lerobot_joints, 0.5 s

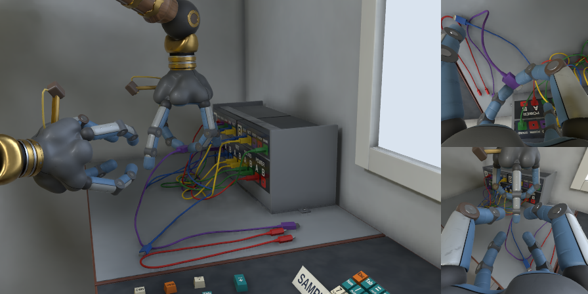R joints 59 83 -138 140 -58 -37 -111, 490 13 1000, 54 82 -17, 52 -49 -70, 55, tips 0 -37 179, 37 0 178, 0 38 178, -38 0 179. L joints -61 103 108 116 -94 -68 -85, 597 166 964, 0 0 -100, -84 55 0, 14, tips 0 16 162, 115 0 177, -1 -17 162, -115 0 177. Torso joints 336. Base. Camera 727 -830 1209, -5 97 -23, 100 5 -3
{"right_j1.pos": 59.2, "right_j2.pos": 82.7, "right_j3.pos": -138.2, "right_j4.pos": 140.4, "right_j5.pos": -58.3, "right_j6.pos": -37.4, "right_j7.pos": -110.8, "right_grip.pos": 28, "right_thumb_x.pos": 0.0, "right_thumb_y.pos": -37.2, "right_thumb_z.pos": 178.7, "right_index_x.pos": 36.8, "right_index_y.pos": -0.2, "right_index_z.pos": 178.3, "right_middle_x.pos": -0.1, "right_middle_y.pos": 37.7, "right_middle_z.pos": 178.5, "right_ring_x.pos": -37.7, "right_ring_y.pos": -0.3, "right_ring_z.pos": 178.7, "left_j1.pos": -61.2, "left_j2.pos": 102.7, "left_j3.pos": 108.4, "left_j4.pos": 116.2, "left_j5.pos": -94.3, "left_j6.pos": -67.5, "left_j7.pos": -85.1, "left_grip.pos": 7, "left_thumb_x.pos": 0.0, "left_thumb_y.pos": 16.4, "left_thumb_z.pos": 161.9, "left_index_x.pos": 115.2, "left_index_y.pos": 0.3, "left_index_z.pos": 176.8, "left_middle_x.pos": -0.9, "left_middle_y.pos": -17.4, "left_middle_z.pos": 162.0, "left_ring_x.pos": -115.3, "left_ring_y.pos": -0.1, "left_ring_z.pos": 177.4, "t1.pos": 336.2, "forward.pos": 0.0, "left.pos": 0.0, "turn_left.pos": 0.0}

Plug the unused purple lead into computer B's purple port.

{"right_j1.pos": 42.5, "right_j2.pos": 80.9, "right_j3.pos": -128.2, "right_j4.pos": 130.9, "right_j5.pos": -44.0, "right_j6.pos": -41.2, "right_j7.pos": -113.4, "right_grip.pos": 24, "right_thumb_x.pos": 0.0, "right_thumb_y.pos": -32.2, "right_thumb_z.pos": 178.7, "right_index_x.pos": 32.8, "right_index_y.pos": -0.2, "right_index_z.pos": 178.3, "right_middle_x.pos": -0.1, "right_middle_y.pos": 33.8, "right_middle_z.pos": 178.5, "right_ring_x.pos": -32.7, "right_ring_y.pos": -0.3, "right_ring_z.pos": 178.7, "left_j1.pos": -61.4, "left_j2.pos": 102.8, "left_j3.pos": 108.4, "left_j4.pos": 116.4, "left_j5.pos": -94.3, "left_j6.pos": -67.5, "left_j7.pos": -85.1, "left_grip.pos": 0, "left_thumb_x.pos": 0.0, "left_thumb_y.pos": 10.4, "left_thumb_z.pos": 157.9, "left_index_x.pos": 115.3, "left_index_y.pos": 0.3, "left_index_z.pos": 176.7, "left_middle_x.pos": 0.2, "left_middle_y.pos": -7.4, "left_middle_z.pos": 156.0, "left_ring_x.pos": -115.2, "left_ring_y.pos": -0.1, "left_ring_z.pos": 177.5, "t1.pos": 336.2, "forward.pos": -0.1, "left.pos": -0.1, "turn_left.pos": 0.0}
